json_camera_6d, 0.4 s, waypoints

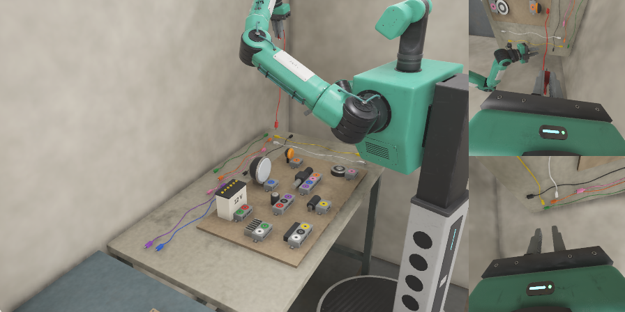R 349 -208 1893, -56 38 74, -63 38 -68, 22. L 184 -501 1649, 22 76 62, -77 -25 58, 11. Base. Camera 1740, -6 -89 -46
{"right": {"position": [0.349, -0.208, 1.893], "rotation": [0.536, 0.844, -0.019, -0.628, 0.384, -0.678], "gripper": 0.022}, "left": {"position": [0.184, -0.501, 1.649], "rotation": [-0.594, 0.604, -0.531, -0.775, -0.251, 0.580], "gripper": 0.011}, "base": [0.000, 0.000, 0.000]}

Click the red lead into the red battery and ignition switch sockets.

{"right": {"position": [0.349, -0.208, 1.891], "rotation": [0.536, 0.844, -0.020, -0.628, 0.383, -0.678], "gripper": 0.022}, "left": {"position": [0.182, -0.500, 1.648], "rotation": [-0.594, 0.604, -0.531, -0.775, -0.252, 0.580], "gripper": 0.000}, "base": [0.000, 0.000, 0.000]}
